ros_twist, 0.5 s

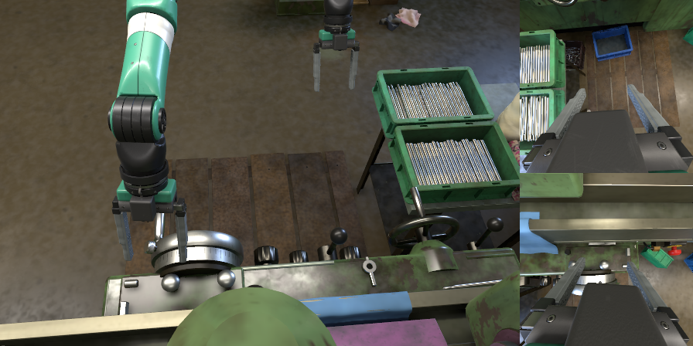R 437 -502 977, 36 -25 -90, -57 -82 0, 80. L 211 90 852, 43 -22 -88, -46 -89 0, 80. Base. Camera 749 -514 1648, -44 31 -84, 55 83 2

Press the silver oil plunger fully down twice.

finished: true
